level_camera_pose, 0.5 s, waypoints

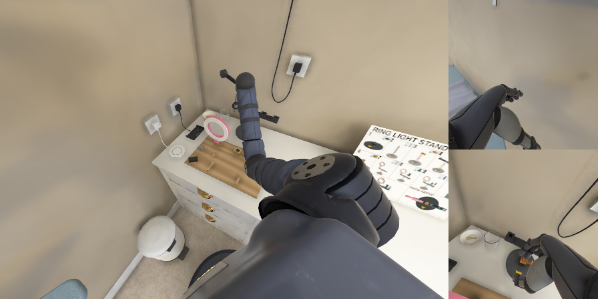R 69 440 669, -25 96 15, 52 0 86, 37, tips 15 21 124, 24 73 125, 6 73 125, -10 41 65, -21 39 60. L -625 276 -131, -35 62 70, 89 0 45, 96, tips 15 12 123, 21 -106 124, 4 -106 125, -13 -107 122, -28 -104 102. Base. Head -42 49. Camera 704, 0 76 65, 100 0 0
R517610417475596515552500586037t500500500i500500500m500500500r500500500l500500500 L344569217465562570589500545096t500500500i500500500m500500500r500500500l500500500 B500500500 E500500

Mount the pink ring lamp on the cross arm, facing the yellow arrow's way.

R498608403457587523548501588037t500500499i500500501r500500499
